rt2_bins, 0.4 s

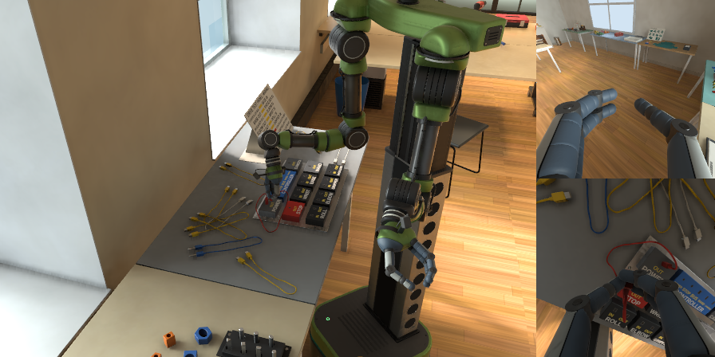R 380 -256 164, 3 -11 -99, -5 -99 11, 0, tips 0 -9 145, 12 0 143, -12 13 147. L 470 639 512, 15 92 -35, 98 -19 -8, 24, tips 0 21 145, 12 -20 146, -12 -20 146. Base. Camera 1117 1204 1313, -37 -75 -55, -89 45 -2

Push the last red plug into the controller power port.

0 114 97 134 149 154 56 254 128 128 128 128 128 128 128 128 128 128 128 128 128 128 128 206 128 128 128 128 128 128 128 128 128 128 128 128
